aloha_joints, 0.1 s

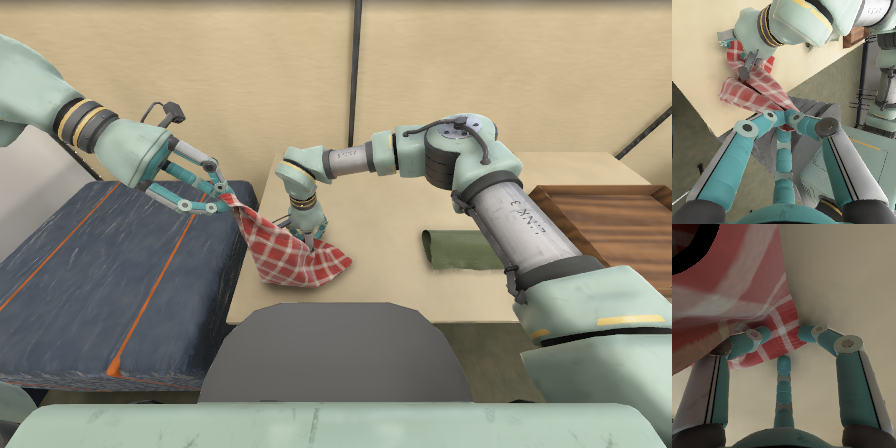R joints 93 0 -108 84 -110 86 -132, 471 75 15, -1 0 -100, 99 17 -1, 38, tips 0 -26 147, 24 13 147, -24 14 147. L joints 81 66 -52 122 -82 93 -41, 370 186 276, 0 -70 -71, 27 -68 68, 0, tips 0 7 147, 4 -3 148, -10 -6 147. Torso joints 278. Base. Head 0 50. Camera 103 2 528, 64 0 -77, 0 -100 0
[1.412, 1.154, -0.907, 2.130, -1.431, 1.625, -0.724, 0.00, 0.000, 0.007, 0.147, 0.004, -0.003, 0.148, -0.010, -0.006, 0.147, 1.627, -0.002, -1.881, 1.466, -1.914, 1.504, -2.305, 0.27, 0.000, -0.026, 0.147, 0.024, 0.013, 0.147, -0.024, 0.014, 0.147, 0.278, 0.000, 0.000, 0.000, -0.001, 0.871]

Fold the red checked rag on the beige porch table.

[1.412, 1.154, -0.907, 2.129, -1.431, 1.625, -0.725, 0.02, 0.000, -0.007, 0.140, -0.012, 0.007, 0.137, 0.007, 0.004, 0.137, 1.623, -0.003, -1.883, 1.462, -1.915, 1.501, -2.306, 0.20, 0.000, -0.020, 0.147, 0.019, 0.010, 0.147, -0.019, 0.011, 0.147, 0.278, 0.000, 0.000, 0.000, -0.002, 0.871]
